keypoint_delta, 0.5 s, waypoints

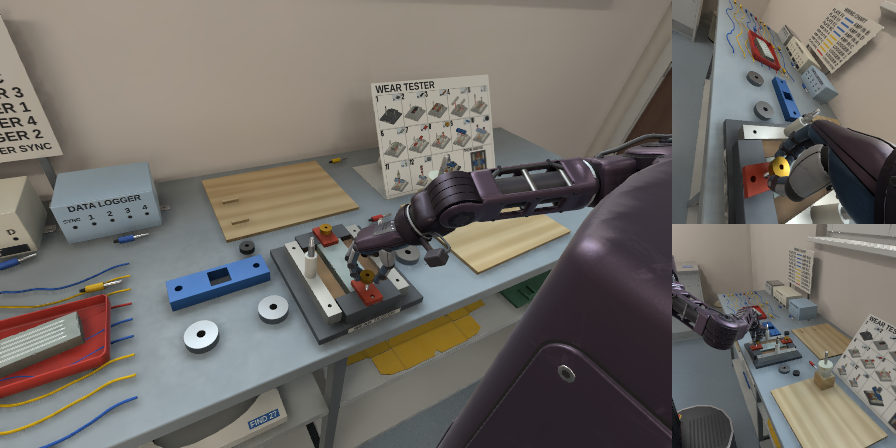R 86 429 416, 0 100 0, -95 0 30, 18, tips 13 24 104, 20 55 105, 5 54 105, -8 36 47, -18 35 43. Base. Camera 514, 4 61 79, 100 -7 0

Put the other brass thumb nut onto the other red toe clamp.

R503503498485501504513501495t501520493i499489497m500491496r500499501l501499501 B500500500
